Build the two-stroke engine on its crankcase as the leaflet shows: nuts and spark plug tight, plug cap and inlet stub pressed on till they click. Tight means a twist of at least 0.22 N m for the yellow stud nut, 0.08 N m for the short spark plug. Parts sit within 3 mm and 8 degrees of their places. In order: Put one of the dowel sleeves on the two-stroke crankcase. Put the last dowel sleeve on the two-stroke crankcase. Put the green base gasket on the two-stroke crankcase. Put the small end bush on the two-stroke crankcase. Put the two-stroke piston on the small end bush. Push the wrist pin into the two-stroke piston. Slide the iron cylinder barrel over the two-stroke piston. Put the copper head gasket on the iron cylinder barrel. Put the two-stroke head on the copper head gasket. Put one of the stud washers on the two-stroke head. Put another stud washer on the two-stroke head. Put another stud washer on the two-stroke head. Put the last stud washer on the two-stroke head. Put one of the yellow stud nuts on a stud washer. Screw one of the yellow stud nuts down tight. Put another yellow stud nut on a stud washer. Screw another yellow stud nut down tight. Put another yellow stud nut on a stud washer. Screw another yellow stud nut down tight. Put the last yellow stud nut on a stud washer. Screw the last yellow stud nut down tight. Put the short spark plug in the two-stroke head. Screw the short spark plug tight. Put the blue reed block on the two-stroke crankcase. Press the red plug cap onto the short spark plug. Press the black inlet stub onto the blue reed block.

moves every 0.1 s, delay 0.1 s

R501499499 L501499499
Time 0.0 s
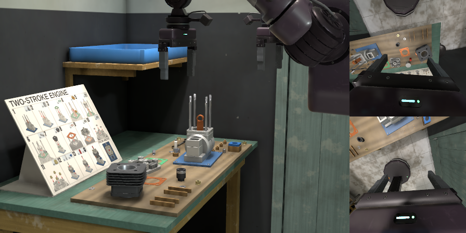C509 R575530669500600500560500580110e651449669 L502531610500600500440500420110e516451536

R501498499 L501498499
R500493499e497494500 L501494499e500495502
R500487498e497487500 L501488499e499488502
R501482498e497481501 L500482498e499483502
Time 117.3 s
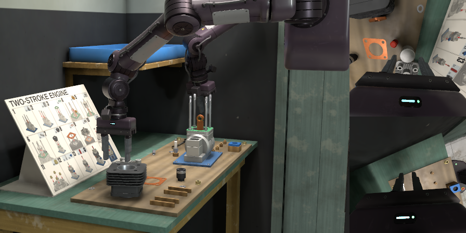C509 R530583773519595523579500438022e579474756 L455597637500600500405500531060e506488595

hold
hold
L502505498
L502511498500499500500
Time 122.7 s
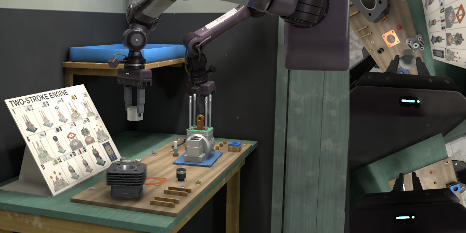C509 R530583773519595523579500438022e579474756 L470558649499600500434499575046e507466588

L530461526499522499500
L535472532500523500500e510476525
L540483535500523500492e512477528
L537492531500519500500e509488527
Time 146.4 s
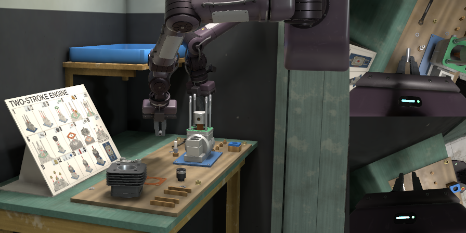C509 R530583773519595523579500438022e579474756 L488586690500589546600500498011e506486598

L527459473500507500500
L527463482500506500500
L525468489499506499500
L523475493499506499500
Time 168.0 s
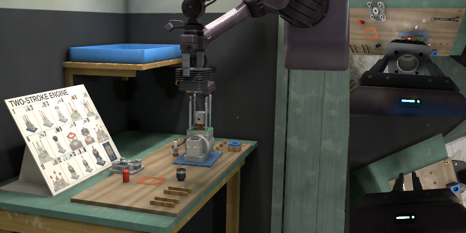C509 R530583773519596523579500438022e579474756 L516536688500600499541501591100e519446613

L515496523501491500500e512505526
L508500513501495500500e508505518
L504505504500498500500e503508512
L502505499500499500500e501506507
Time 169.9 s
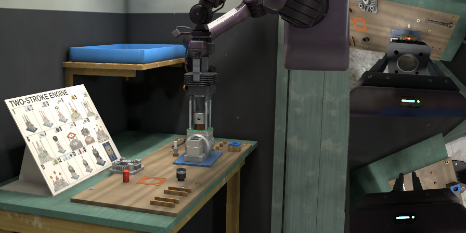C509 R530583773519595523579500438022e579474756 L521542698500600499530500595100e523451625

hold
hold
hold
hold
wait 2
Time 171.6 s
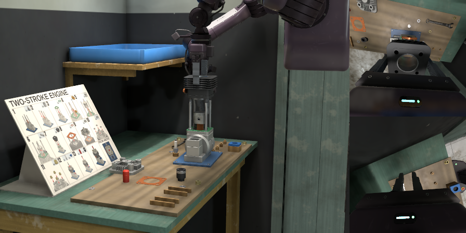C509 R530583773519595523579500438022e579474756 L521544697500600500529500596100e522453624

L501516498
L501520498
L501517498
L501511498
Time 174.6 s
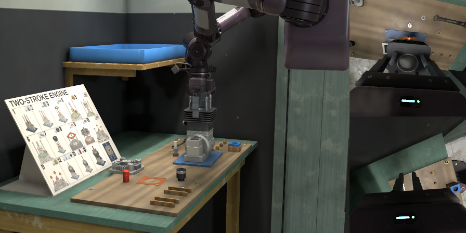C509 R530583773519596523579500438022e579474756 L521572697500600500529500596100e520468630

hold
hold
hold
L501500498500500500500
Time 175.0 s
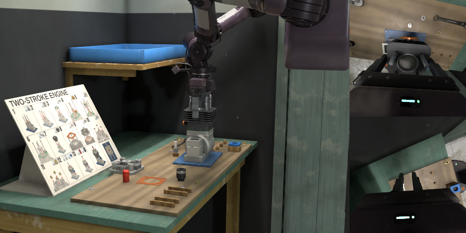C509 R530583773519595523579500438022e579474755 L521573697500600500529500596110e520469630

hold
hold
L501487499
L500474498
L498464494
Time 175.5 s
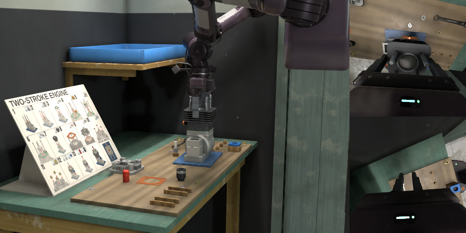C509 R530583773519595523579500438022e579474755 L521571697500600500529500596110e520468630

L496458489500500500495
L494455485e499472482
L492456482500500500492e500472481
L490464479
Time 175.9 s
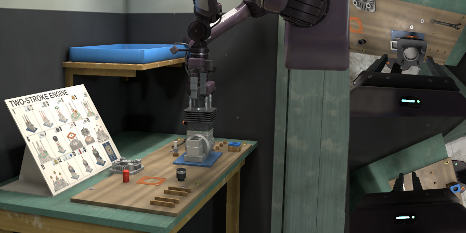C509 R530583773519595523579500438022e579474755 L519553693499600500529500596110e519457623

L489475477
L487491474
L484505470500500499495
L481522465
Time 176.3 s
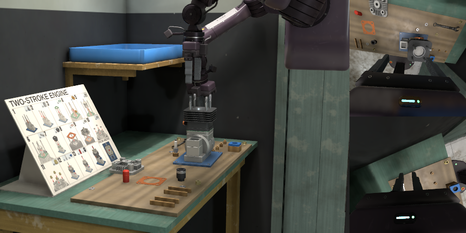C509 R530583773519596523579500438022e579474755 L514542684499600500529500596102e517449612

L480535461500500500497
L479540460
L479541460e490517478
L479541460
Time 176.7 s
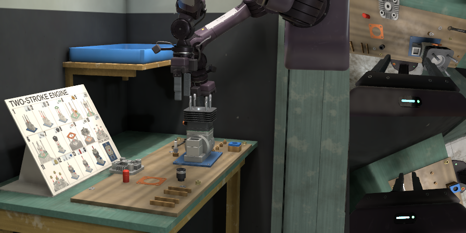C509 R530583773519595523579500438022e579474755 L504556668500600501529499596094e510456599

L479540461500500501495
L479541461
L479541460e494527478
L479540460e495533475
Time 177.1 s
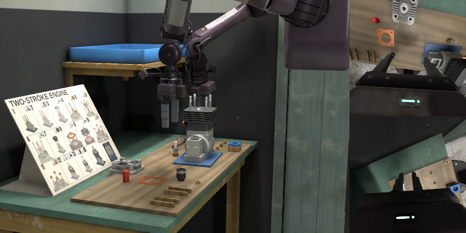C509 R530583773519596523579500438022e579474756 L495575651500600500529500596089e507464589

L480539461500500500496e497534475
L482534466e499532479
L485530472e500528485
Re497502498 L491526481e501521494
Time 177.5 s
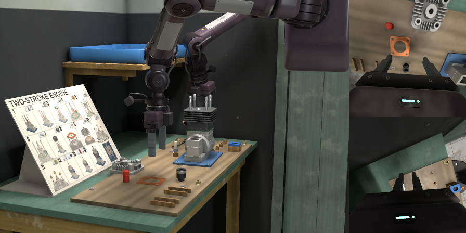C509 R530583773519595523579500438022e579474756 L485592634500600500529500596085e506478577

L496522489
L498515496
L500510499
L501506500
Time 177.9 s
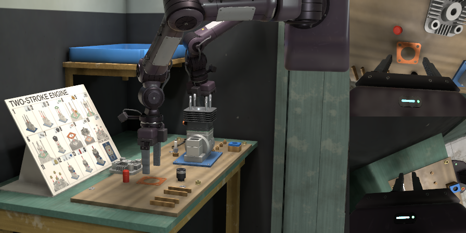C509 R530583772519595523579500438022e579474756 L482602629500600500529500596085e506485575

L501503500
hold
L501499499500499500500
L501499499
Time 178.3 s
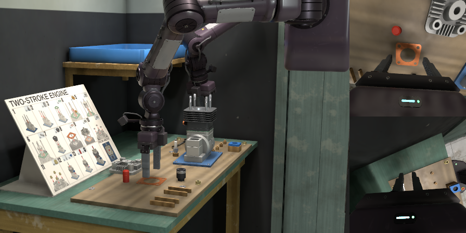C509 R530583773519595523579500438022e579474756 L482604629500600500529500596085e506486576

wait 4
L501499500
hold
hold
hold
L500506500
L500511500500501500500
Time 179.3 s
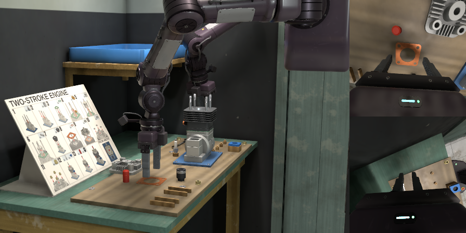C509 R530583773519595523579500438022e579474756 L482604629500600500528500596085e506486576

L501512499
L501510499
L501508499
L501505500
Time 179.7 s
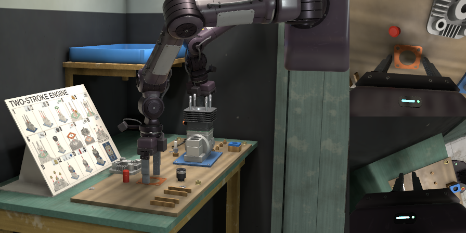C509 R530583773519595523579500438022e579474756 L482609629500600500529500596085e506490578

L501503499
hold
hold
L501502499500500500492
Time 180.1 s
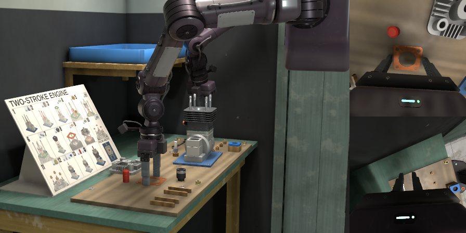C509 R530583773518595523579500438022e579474756 L482610629500600500529500596085e506490579

hold
hold
hold
hold
hold
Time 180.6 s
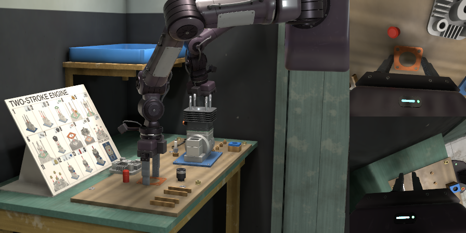C509 R530583773519595523579500438022e579474756 L482610629500600500529500596076e506490579

hold
hold
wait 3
L502503499500501500500
L502503498500505500500e502508498
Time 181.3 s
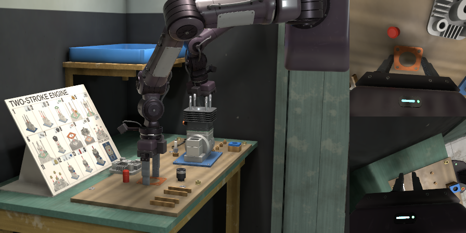C509 R530583773519595523579500438022e579474756 L482610629500600500529500596077e506490579

L502503498500510500500
L502503498500511500500
L502503498500512500500
L502503498500512500500
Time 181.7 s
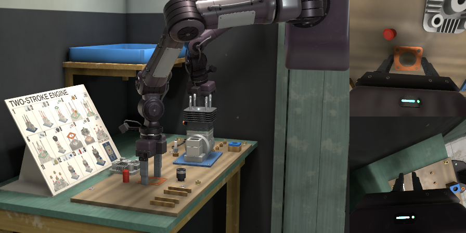C509 R530583773519595523579500438022e579474755 L482610629500600500540500592077e506491578

L501503499500512500500
L501503499500512500500e500503504
L502503499500511500500e501507500
L505502501501507499500
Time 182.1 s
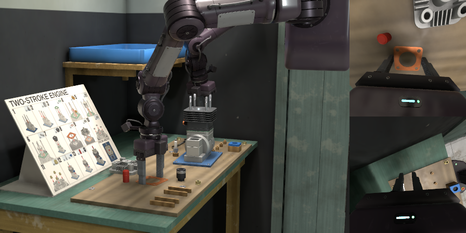C509 R530583773519595523579500438022e579474755 L482610630500600500558500582077e506491579

L507501505502502499500
L510501509
L511502511
L511502512
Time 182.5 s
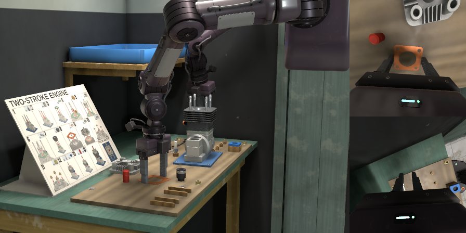C509 R530583773519595523579500438022e579474755 L485610632500600501561499580077e506492579

L512502512
L511502511
L511502511
L511501512
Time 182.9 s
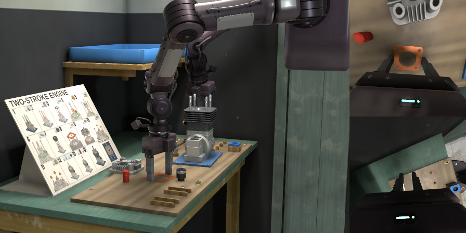C509 R530583773519595523579500438022e579474756 L489610638500600501561499580077e506493582

L511501512
L511502512
L512502511
L511502511
